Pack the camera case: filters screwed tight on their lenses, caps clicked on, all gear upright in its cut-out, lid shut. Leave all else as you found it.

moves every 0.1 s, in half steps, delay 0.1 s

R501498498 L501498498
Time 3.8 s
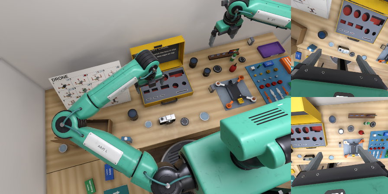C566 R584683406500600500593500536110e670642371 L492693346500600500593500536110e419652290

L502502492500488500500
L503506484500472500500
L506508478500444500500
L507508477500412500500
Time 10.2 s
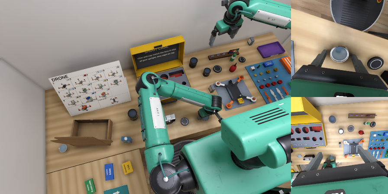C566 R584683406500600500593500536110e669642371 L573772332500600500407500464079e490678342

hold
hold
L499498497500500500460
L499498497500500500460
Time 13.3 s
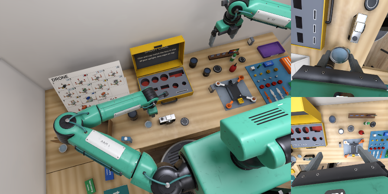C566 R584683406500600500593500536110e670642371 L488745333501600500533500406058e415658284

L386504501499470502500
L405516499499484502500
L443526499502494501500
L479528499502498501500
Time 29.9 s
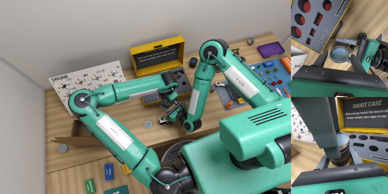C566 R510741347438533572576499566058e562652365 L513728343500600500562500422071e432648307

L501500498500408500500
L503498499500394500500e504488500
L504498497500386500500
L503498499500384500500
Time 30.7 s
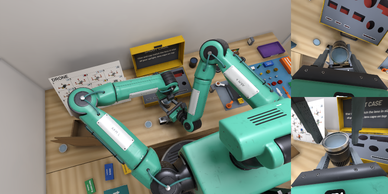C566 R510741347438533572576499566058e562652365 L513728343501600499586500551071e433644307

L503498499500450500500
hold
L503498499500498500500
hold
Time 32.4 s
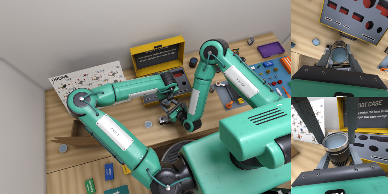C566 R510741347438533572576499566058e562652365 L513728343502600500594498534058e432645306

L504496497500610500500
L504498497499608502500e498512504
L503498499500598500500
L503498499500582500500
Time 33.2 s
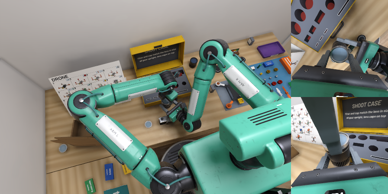C566 R510741347439533572576499565058e562652365 L513728343502600499568498426058e431649306

hold
R504496497500498500531
hold
hold
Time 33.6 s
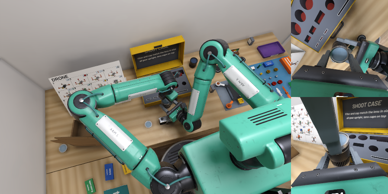C566 R510740347439533572576499565068e562652365 L513728343501600499567498426058e431649306

hold
R504498495
R514492485
R526484468
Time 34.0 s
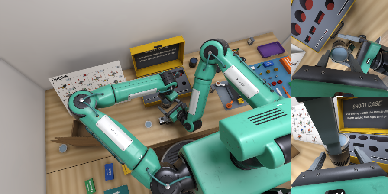C566 R511740347438533572575499566089e562652365 L513728344501600499567499426058e431649306

R543476452
R552472443500500500500 L502496496
R551478458497500496500 L485502495500498500500
R545490484489500490500 L460510492500494500500e475502468
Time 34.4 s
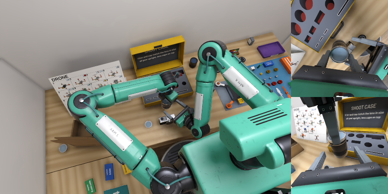C566 R519736337438534571575499566089e560652363 L513728343501600499567499426058e431649306

R556502518472502475500 L426522487500484500500
R572510539455502460500 L402528482499474502500
R585512545439502446500 L392532479499464502500
R590512539431500440500 L395532478499460502500
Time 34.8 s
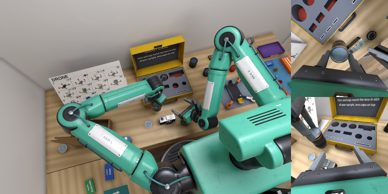C566 R532737342450562560576498565089e575643371 L496734341502600499577498436058e422652295

R585506527433500446500 L406530479501462503500e459522423
R577502519442500454500 L417528483502466501500e469516432
R575500520449502458500e592448484 L425528486500470500500e475516441
R576500526456502463500e606502511 L427538485500476500500e480522450
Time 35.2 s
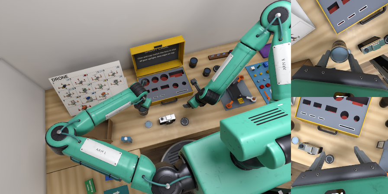C566 R549739348480595525575498566089e608620373 L476741337501600500591499458058e413657278

R582500528461502470500e619544529 L435546489499482502500
R571500523475500479500e604556528 L457544493499490502500
R549500517487500489500e577552519 L482536496
R525500508495500496500e541534511 L497524496
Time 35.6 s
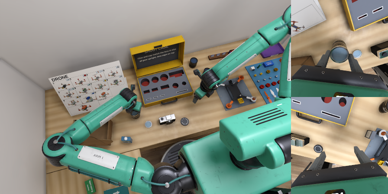C566 R564739353499600502575500566089e631625376 L464751335501600499595499469058e409661268

L501512498
L501504498
R500498500
hold
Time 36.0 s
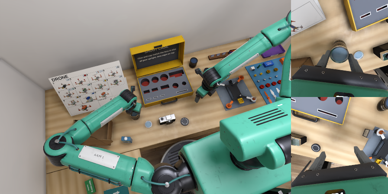C566 R565739354500600501575499566089e637629377 L464754335501600500595499469058e409663269

hold
L504500497500498500514
hold
L501500498
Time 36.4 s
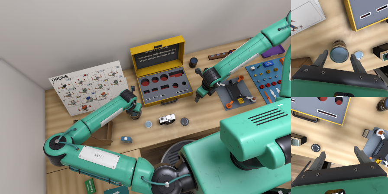C566 R565739354500600501575499566089e637629377 L464754335501600500595498469072e409663269

hold
R503498499500500500484 L501496498
R502500514e513520506 L503480499
R502502537e532540511 L503458499
R502506570500504500500e552566516 L497424496502496501500
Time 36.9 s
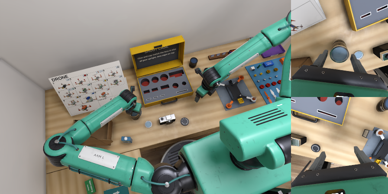C566 R565739355500600501575499566089e638630378 L464753335501600500595498470072e409663268

R503510599502508501500e549564513 L488396492502490501500
R504512617502514501500e541566511 L472382484502476501500
R502510621502518501500e527552509 L457382475504460500500
R501510623500520500500 L446386470507444499500
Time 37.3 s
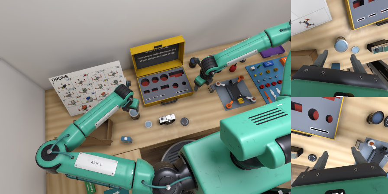C566 R565740374500600501579499561073e648642380 L461734334501600501598499478072e408656260

R499510622502522501500 L442390468509432500500
R499512622502524501500 L436396463508422502500
R501514623502522501500 L428404456508416502500
R501516623502518501500e464524514 L417418447509414504500
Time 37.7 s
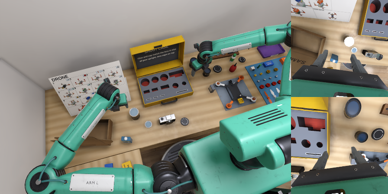C566 R565743400500600500588500548073e648649382 L449711327499600507597499525072e407655241

R500520620503516499500 L408434438508412506500
R500528602503512499500 L401452428507414508500
R501538580502508501500 L398468422505420509500
R502540547 L397478419503428508500
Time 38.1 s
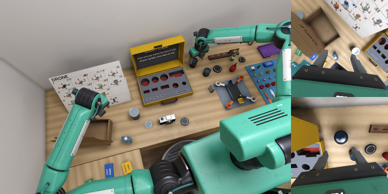C566 R565747425501600500593499538073e641656385 L430697315490599510564499577072e408662223

R500534518 L399484418503438508500
R499520502 L404486423501452507500
L414488430499468506500
L437490447498482504500e512526475
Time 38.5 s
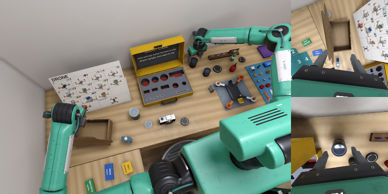C566 R565755431500600500593500536073e638661386 L409693299481598506524499597072e412671208

L458492467e507520490
L479494483e502510496
hold
hold
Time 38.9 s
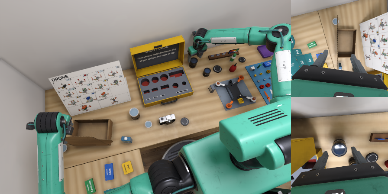C566 R565755431500600501593500536073e638661386 L398691291480598504516499599072e414676204

hold
hold
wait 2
L504496500
hold
